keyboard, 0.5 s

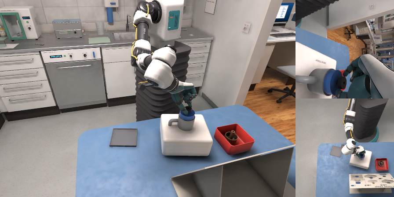R 170 429 589, 48 84 -26, 49 0 87, 21, tips 15 22 124, 15 72 125, 7 43 74, -10 40 66, -21 39 59. Base. Camera 623, 1 55 84, 100 -2 0

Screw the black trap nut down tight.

> x8 thumb 1 3 0 index 0 -3 0
